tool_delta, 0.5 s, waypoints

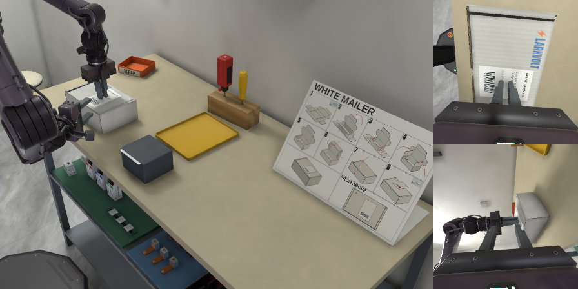R -399 735 1233, 26 9 96, -2 100 -8, 40. L -400 795 1428, 0 100 0, 72 0 69, 10. Base. Camera 886, 1 58 82, 100 -1 0

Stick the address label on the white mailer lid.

R518497490500500500500 L500482492500500500501 B500500500
